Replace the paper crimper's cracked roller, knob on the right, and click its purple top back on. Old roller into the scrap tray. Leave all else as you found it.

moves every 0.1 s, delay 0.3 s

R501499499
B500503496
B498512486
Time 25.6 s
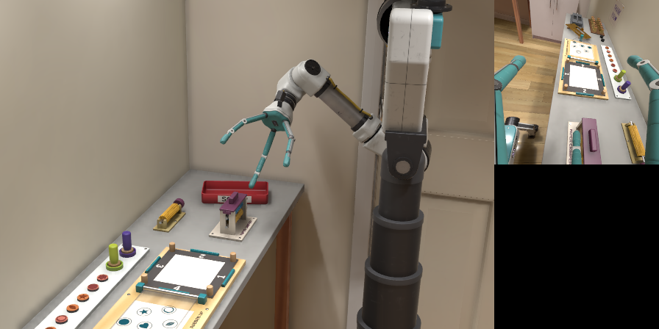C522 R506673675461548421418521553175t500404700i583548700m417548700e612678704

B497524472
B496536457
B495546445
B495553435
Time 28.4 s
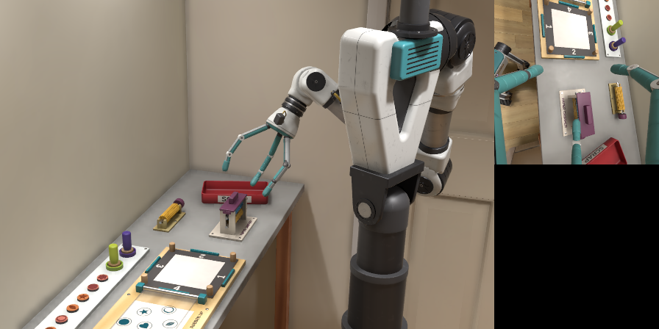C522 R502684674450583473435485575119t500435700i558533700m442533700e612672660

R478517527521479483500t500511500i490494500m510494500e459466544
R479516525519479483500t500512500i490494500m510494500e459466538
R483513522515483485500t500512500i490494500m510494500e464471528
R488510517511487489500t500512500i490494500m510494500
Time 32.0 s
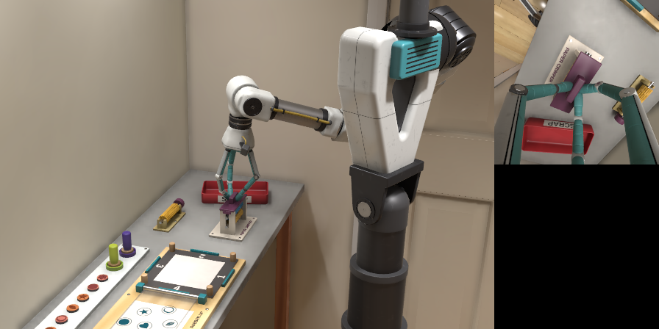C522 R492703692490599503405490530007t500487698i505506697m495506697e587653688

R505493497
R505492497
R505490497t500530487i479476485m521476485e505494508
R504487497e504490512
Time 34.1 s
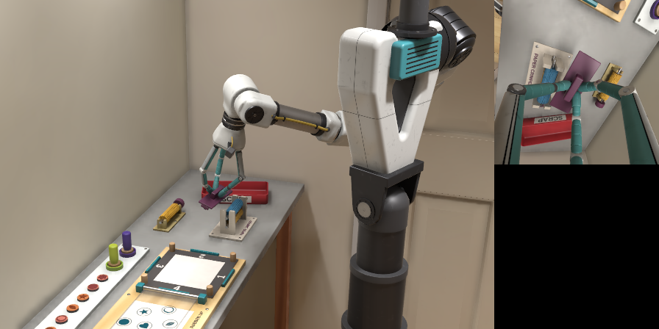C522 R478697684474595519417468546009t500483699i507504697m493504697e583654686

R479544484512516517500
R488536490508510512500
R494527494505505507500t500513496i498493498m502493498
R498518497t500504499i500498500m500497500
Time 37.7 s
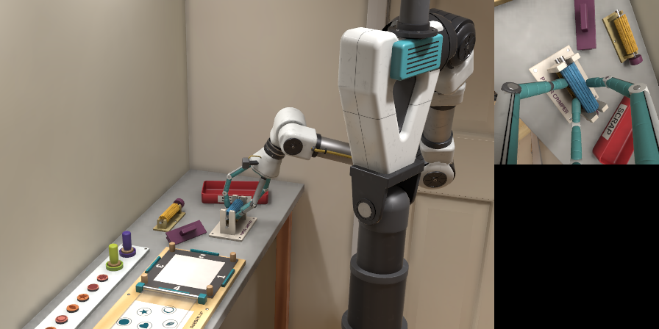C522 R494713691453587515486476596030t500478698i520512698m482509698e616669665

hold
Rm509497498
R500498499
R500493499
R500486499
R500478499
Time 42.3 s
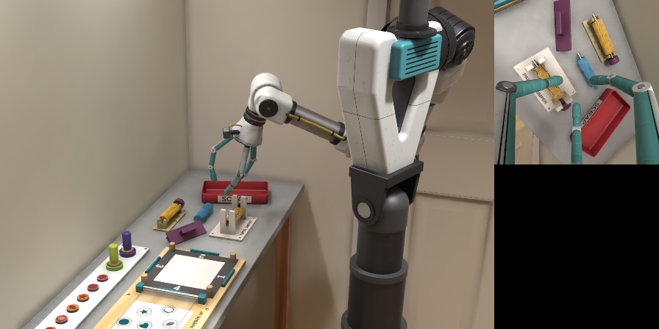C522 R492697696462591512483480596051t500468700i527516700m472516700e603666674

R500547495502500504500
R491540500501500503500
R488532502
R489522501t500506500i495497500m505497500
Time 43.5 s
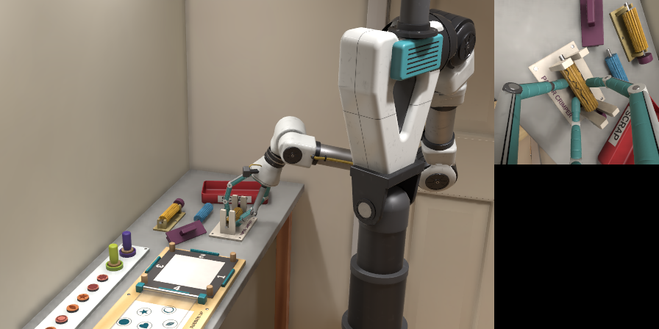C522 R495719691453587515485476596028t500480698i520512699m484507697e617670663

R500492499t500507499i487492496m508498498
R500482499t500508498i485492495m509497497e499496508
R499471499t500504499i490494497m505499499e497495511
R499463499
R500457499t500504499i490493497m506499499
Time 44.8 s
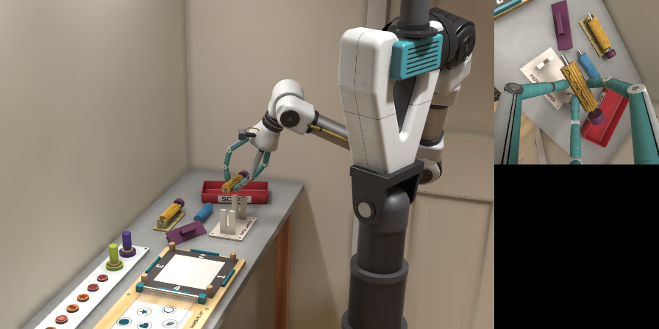C522 R494696697456588520498477597027t500481698i519512699m484506698e609668668

R492513549499535498500
R492514549499535498500
R492515549498534498500
R493516547498533498500
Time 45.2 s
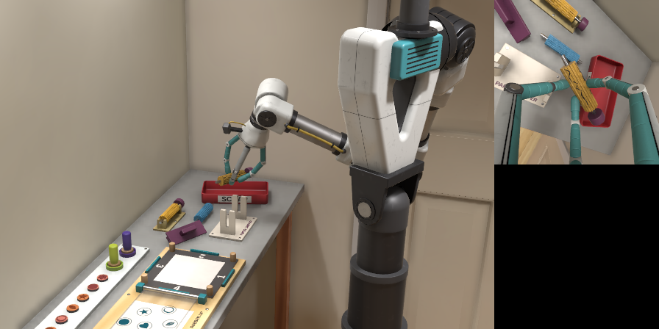C522 R492700716470590533538479590027t500481698i519513699m484506698e594669667

R493516544499531498500
R494513535500526498500
R496509525500519499500
R498504513500511500500
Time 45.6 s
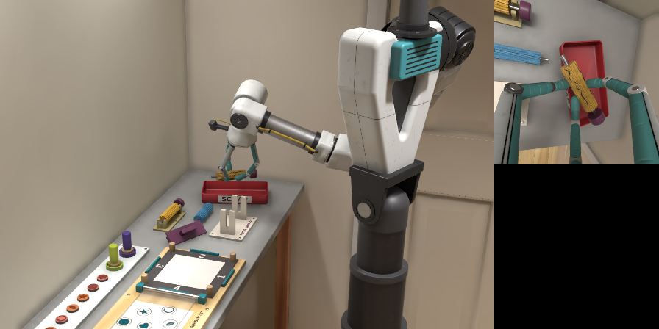C522 R491706733487591539569480570027t500481698i519513699m484506698e579666667

hold
hold
hold
hold
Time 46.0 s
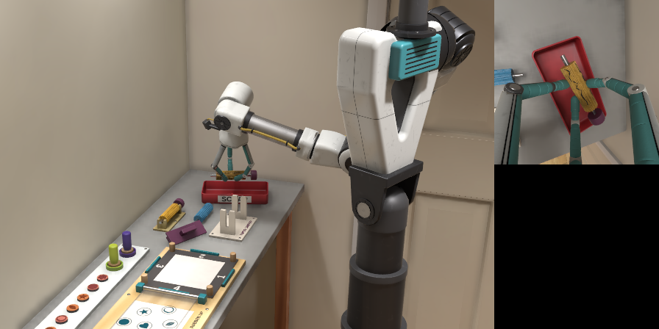C522 R490708740495592540580480557027t500481698i519513699m484506698e572663668

R500503502497504498500e491492507
R500508505492508496500
R499517507489510495500
R499524506489510495500
R500526503493507496500i486490495m509499498
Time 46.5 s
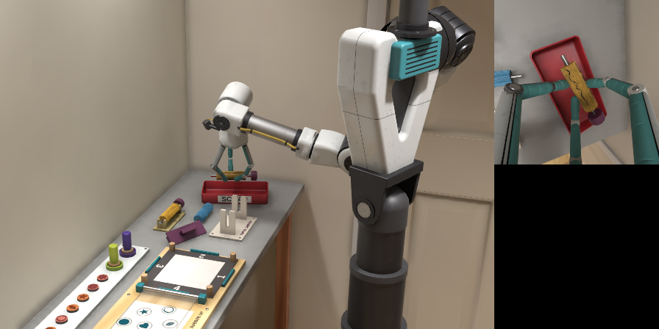C522 R490710740498593537581480555027t500481698i519513699m484506698e570661669

R500523501t500505498i490492496m507499498
R501517499t500502500i496497499m502500500
R500511499t500499500i501500500m499500500
R501506498t500499500i501501500m499501500
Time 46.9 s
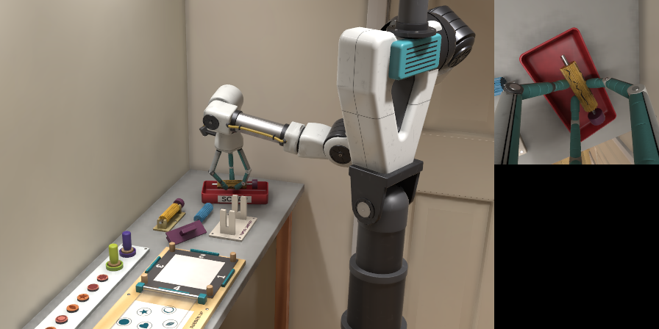C522 R491719742505596528585481549027t500481698i520512699m484506698e562657671

Rt500498500i501501500m499501500
Rt500498500i501501500m498502500
R500499499t500495500i503502499m494504500
Rt500495501i504501500m494505501
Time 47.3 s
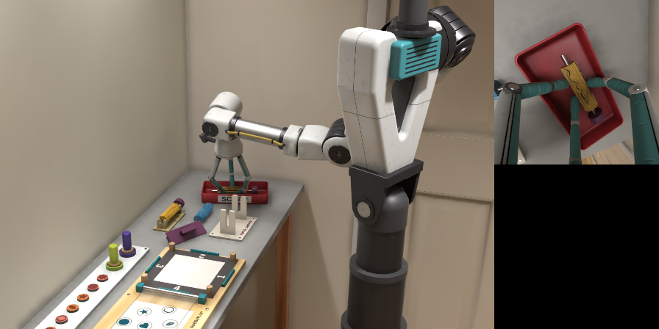C522 R491722742506596528585481549031t500479698i522514700m483507698e562657670

Rt500496501i502500500m495505501
Rt500497501
R500493498
R500485498m499501500
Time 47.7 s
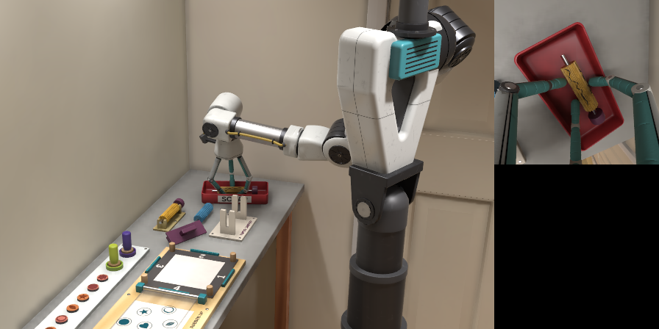C522 R491722742505596528585481549042t500473699i525515699m477512699e562657670

R499475497
R499467496500499501500
R493466489501493502500t500497500i503501500m497502501e504501503
R486472479503484503500e511506499
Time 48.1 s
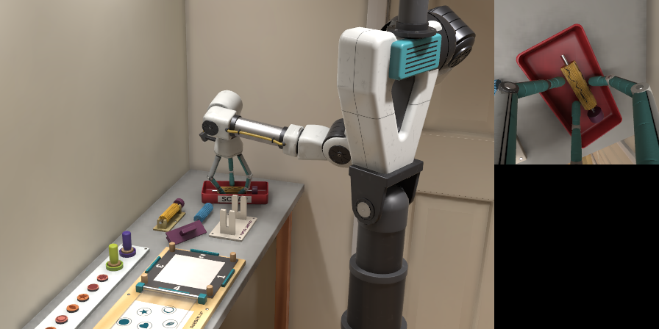C522 R491719741505596528585481549044t500472699i525515699m475514699e562657670

R479482468504476504500e516512495
R474490461505470505500t500499500e520514491
R471494458506467506500e521515491
R470497458506465506500e522513493
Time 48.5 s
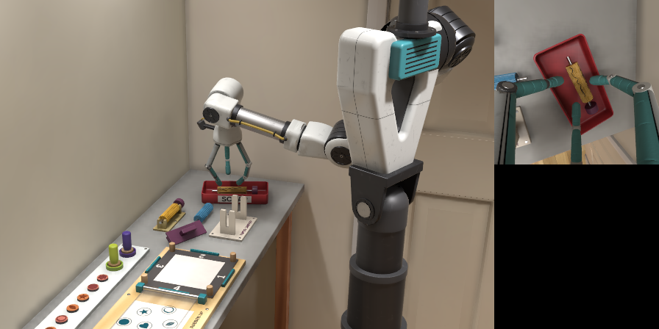C522 R486709737498595530578482560050t500469699i528516699m473515700e565659670

R470498458506465506500e521511495
R469500459506465507500e520508498
R470502459505465507500e519506500
R470504460506465507500e518505502
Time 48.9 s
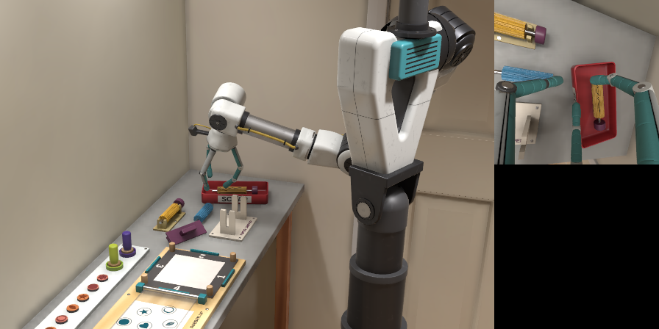C522 R475708723480592533551481584050t500468699i528516699m473515700e572663667

R470507460505466507500e516503504
R471510462506466507500
R474510467505470506500
R480509474504476504500
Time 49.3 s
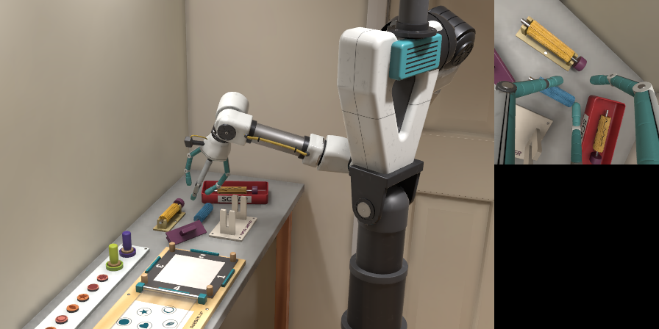C522 R464709710461588527516478596050t500468699i528516699m473515700e578665667

R487506483502484503500
hold
R497500495
hold
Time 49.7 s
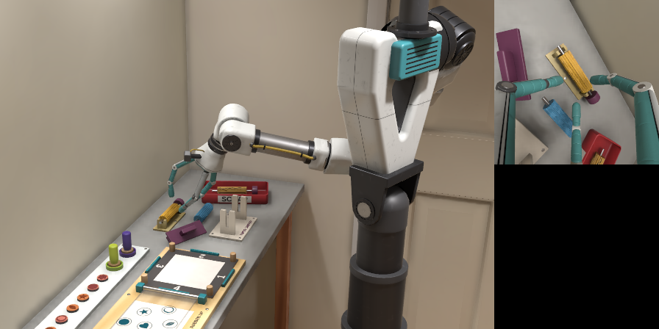C522 R456712700450585518488473596050t500468699i528516699m472515700e580665669

hold
hold
R496506500
R492513501500501500500
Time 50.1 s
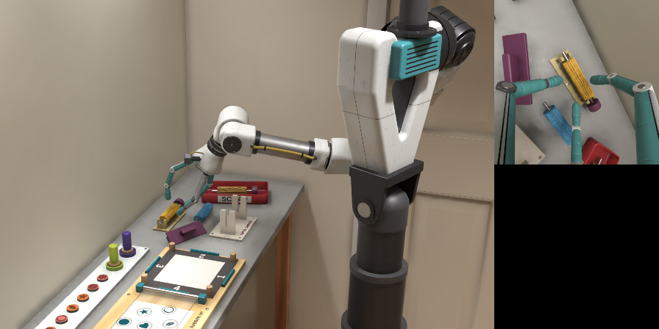C522 R455712699448584516486473595050t500468699i528516699m472515700e581665669

R488519502
R488519503t500503500i498499500m503499500
R490516503501501500500t500508500i493496500m508496500
R493511501t500503500i499499500m502499500
R496506499t500505499i493496499m507496498
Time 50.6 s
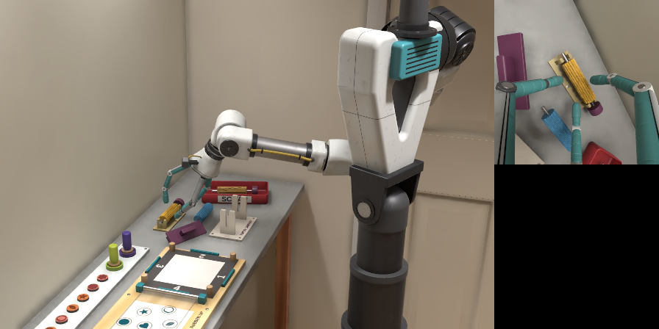C522 R452717700449584516486473595050t500468699i528516699m473515700e578665667

R498502499t500502500i498499500m503499500
Rt500504500i496498500m504498500
Rt500503500i501501500m503498500
Rt500501500i498499500
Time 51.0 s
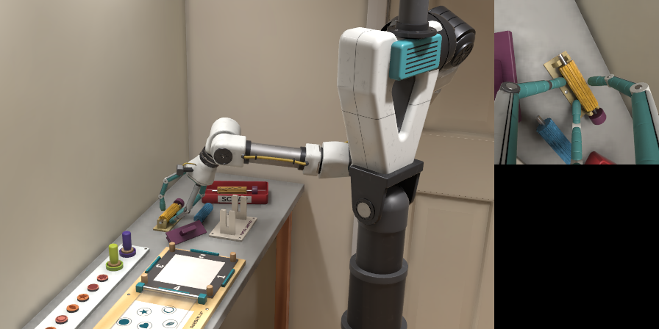C522 R450721701449584517487473595037t500475699i522512699m479512699e576665666

Rt500504499i493496498m507496498
R500494499t500505499i491495498m507496498
R500486499t500506498i491495497m508496497
R502476499t500506498i491495497m508497497
R506467498t500507498i490494497m510497497e504496510
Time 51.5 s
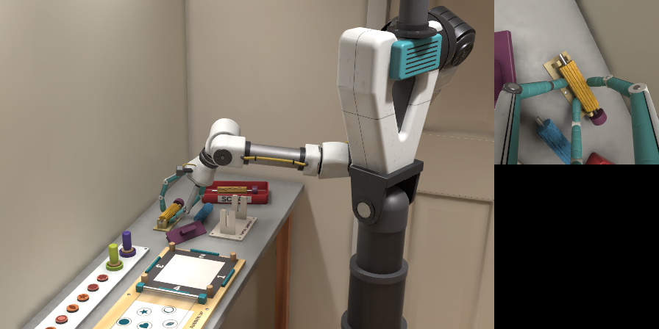C522 R450721701449584517487473595032t500477699i521512699m482509699e576665666

R516462496i488493497m510497498e513498512
R530460492499500499500t500507498i487492496m512496497
R545464489499500498500t500508498i485491495m513496496
R556470486499500497500i484491495m513496496
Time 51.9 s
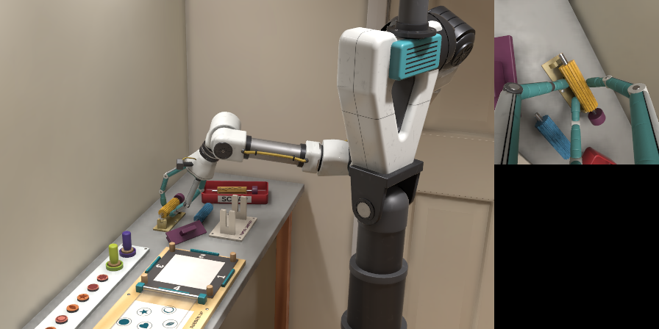C522 R451714701449584517487473595029t500480698i521512699m483508698e577664669

R563478486
R566486485499500497500i485491495m513497496
R565494485e558503500
R560500486499499497500
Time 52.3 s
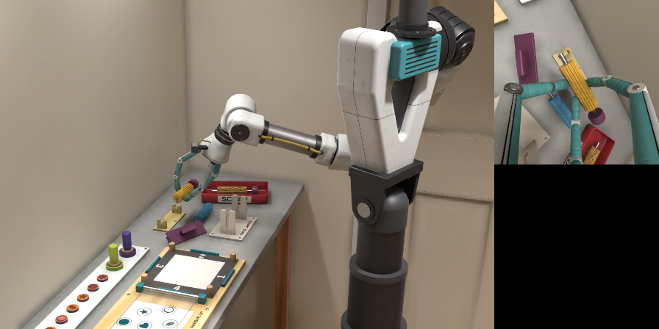C522 R466703697450585517487474596028t500481698i521512699m484507698e590666670

R549504488
R536507491
R522506494500500499500m513498496
hold
